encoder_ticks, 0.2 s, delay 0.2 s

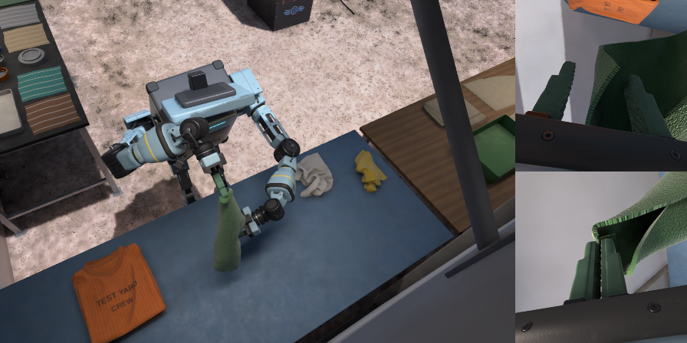R joints 150 27 -79 80 75 -90 -33, 595 -153 1419, 82 1 -58, -58 9 -81, 4. L joints 96 10 -73 62 133 -54 -71, 567 -129 1040, -15 -94 -31, 99 -15 0, 50. Torso joints 442. Base. Camera 1070 -384 2323, -45 33 -83, 52 85 6
3755,2356,1145,2960,2898,1029,1670,4,3145,2159,1213,2751,3566,1434,1243,50,442,0,0,2048

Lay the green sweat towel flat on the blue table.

3755,2356,1145,2961,2898,1029,1669,0,3141,2124,1215,2722,3556,1436,1239,50,442,0,0,2048
